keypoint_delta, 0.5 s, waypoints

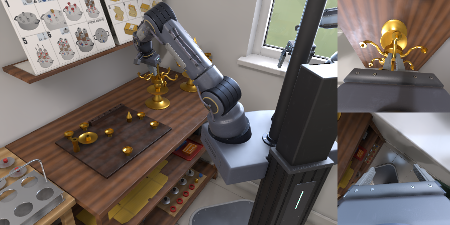R 592 495 1200, -2 97 26, 100 0 8, 110. L -63 597 1300, 21 93 30, -81 0 58, 11. Base. Camera 799, 2 54 84, 100 -3 0

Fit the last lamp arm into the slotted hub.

R500500500 L501501502511500493493500505
